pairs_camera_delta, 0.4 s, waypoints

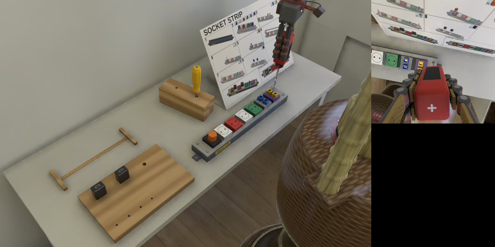R 330 -248 1181, 0 71 71, 54 -59 59, 41. Base. Camera 879, 0 -69 -72

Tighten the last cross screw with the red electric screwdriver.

position x=+0 y=+8 z=+6 rotation rx=-0.1 ry=+0.0 rz=+0.0 grip=-10 | base forward=+0 left=+0 turn_left=+0.0
